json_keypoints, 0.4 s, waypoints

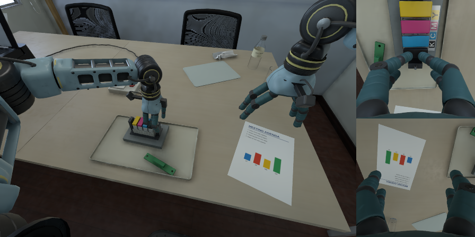R 451 -165 260, 0 0 -100, 0 100 0, 112, tips 19 -66 131, 19 66 131, -19 66 131, -19 -66 131. L 490 177 105, 1 1 -100, 100 -5 1, 8, tips 19 12 131, 19 -13 131, -19 -36 131, -19 36 131. Base. Camera 130 16 555, 65 13 -75, 20 -98 0
{"right": {"points": [451.7, -165.4, 380.4, 451.4, -231.2, 260.4, 451.4, -99.5, 260.4], "thumb": [18.6, -65.9, 131.2], "index": [18.6, 65.7, 131.2], "middle": [-18.6, 65.7, 131.2], "ring": [-18.6, -65.7, 131.2]}, "left": {"points": [489.5, 176.4, 225.2, 504.5, 176.8, 105.3, 476.3, 178.1, 105.1], "thumb": [18.5, 11.7, 131.0], "index": [18.6, -12.7, 131.0], "middle": [-18.6, -36.5, 130.8], "ring": [-18.6, 36.4, 130.7]}, "base": [0.0, 0.0, 0.000]}

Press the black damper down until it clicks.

{"right": {"points": [452.1, -165.3, 380.3, 451.8, -231.2, 260.4, 451.8, -99.5, 260.3]}, "left": {"points": [488.9, 177.8, 234.9, 502.8, 176.8, 114.9, 475.0, 178.1, 114.9], "thumb": [18.5, 12.8, 131.0], "index": [18.6, -13.0, 131.4], "middle": [-18.6, -36.4, 130.8], "ring": [-18.6, 36.0, 130.7]}, "base": [-0.1, 0.0, 0.000]}
